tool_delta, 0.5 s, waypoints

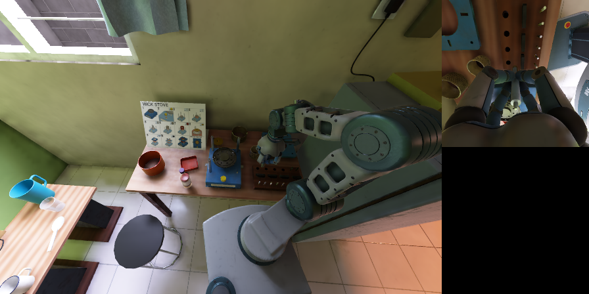R 213 610 397, 1 100 1, -76 1 -65, 8, tips 0 -13 156, 13 0 157, 0 14 157, -14 0 157. Base. Head -11 52. Camera 773, 0 79 61, 100 0 0

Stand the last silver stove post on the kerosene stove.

R444585485499499399492t500517489i472500481m500472482r528500482 B500500500 E501500
